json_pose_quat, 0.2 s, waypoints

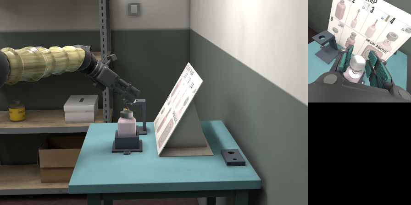R 754 -242 200, 78 13 -62, 17 -99 0, 44. Base. Camera 453 -1814 553, 23 94 -24, 97 -24 -1
{"arm": {"position": [0.754, -0.242, 0.200], "rotation": [0.037, -0.896, -0.074, -0.437], "gripper": 0.044}, "base": [0.000, 0.000, 0.000]}

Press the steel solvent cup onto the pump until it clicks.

{"arm": {"position": [0.744, -0.246, 0.196], "rotation": [0.037, -0.896, -0.075, -0.436], "gripper": 0.034}}
